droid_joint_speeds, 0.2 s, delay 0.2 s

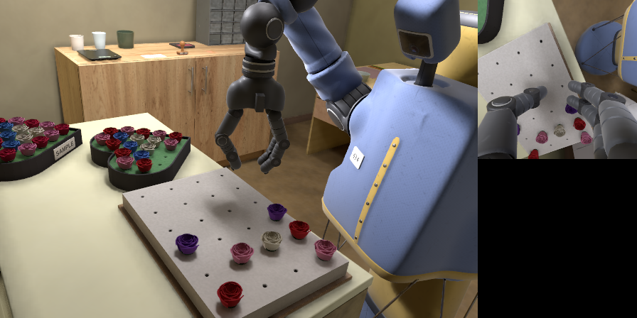R joints 143 16 -103 119 -65 46 26, 507 77 911, -1 0 -100, -99 16 1, 36, tips 0 -30 177, 15 29 178, -15 29 178. Torso joints 304. Base. Camera 750 730 1256, -28 -85 -44, -96 28 8

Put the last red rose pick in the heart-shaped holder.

[-0.06, -0.34, 0.20, -0.17, 0.05, -0.03, 0.64, 0.76, 0.000, 0.000, 0.000, 0.000, 0.000, 0.000, 0.000, 0.000, 0.000, -0.002, 0.000, 0.000, 0.00]
